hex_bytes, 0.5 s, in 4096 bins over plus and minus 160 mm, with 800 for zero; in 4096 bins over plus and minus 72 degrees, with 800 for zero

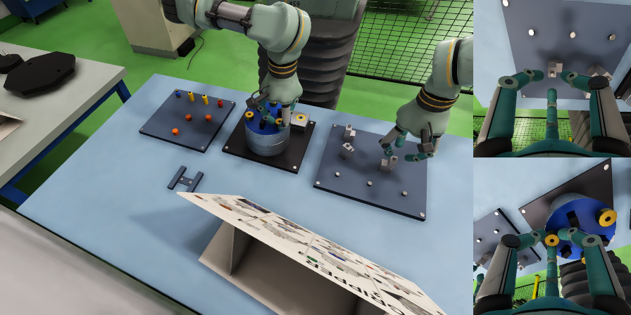R 66 469 469, 0 100 0, -17 0 99, 23, tips 0 -19 147, 17 10 147, -17 10 147. L 347 506 377, 0 100 0, -99 0 -15, 31, tips 0 24 146, 21 -12 146, -20 -12 146. Base. Camera 590, -8 79 60, 99 10 0

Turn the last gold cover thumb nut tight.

80A7F47FA80C802BEBF898008D278C70677A758918763754800800800800800800C70800800800800800800800800800800800800
